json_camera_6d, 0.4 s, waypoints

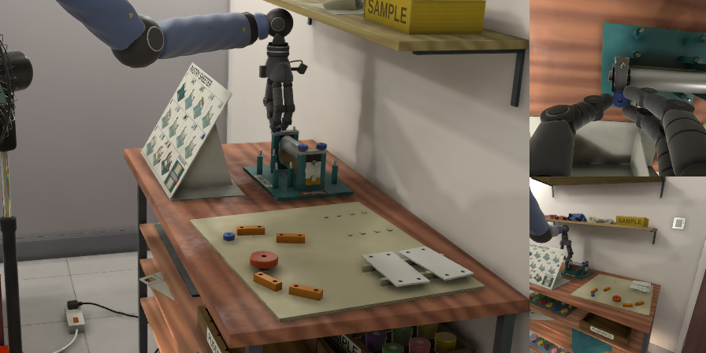R 31 -148 2324, -2 97 25, 35 24 -90, 14, tips 0 -18 177, 15 18 177, -15 18 177. Base. Camera 1464, 4 -95 -30
{"arm": {"position": [0.031, -0.148, 2.324], "rotation": [0.936, -0.071, 0.345, 0.352, 0.245, -0.903], "gripper": 0.014, "thumb": [0.000, -0.018, 0.177], "index": [0.015, 0.018, 0.177], "middle": [-0.015, 0.018, 0.177]}, "base": [0.000, 0.000, 0.000]}

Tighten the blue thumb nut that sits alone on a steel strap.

{"arm": {"position": [0.030, -0.154, 2.321], "rotation": [0.586, -0.223, 0.779, 0.810, 0.154, -0.566], "gripper": 0.023, "thumb": [0.000, -0.024, 0.177], "index": [0.015, 0.022, 0.177], "middle": [-0.015, 0.022, 0.177]}, "base": [0.000, 0.000, 0.000]}
